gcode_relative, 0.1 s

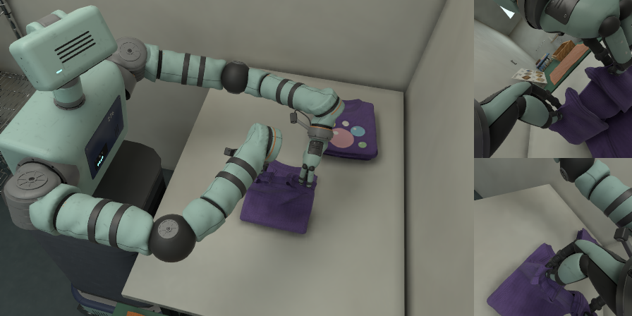R 495 76 148, -1 -18 -98, 3 98 -18, 0, tips 10 37 103, 17 46 105, 3 48 106. L 617 70 148, 0 -25 -97, 0 97 -25, 0, tips 14 -34 103, 21 -46 105, 3 -47 105. Base. Camera 592 -563 1018, -15 60 -79, 97 25 0

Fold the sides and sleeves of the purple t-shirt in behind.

T1 G91 G1 X0.3 Y-5.0 Z4.0
T2 G91 G1 X0.4 Y-4.8 Z3.9 A0.6 B-0.4 C0.0 S0.0
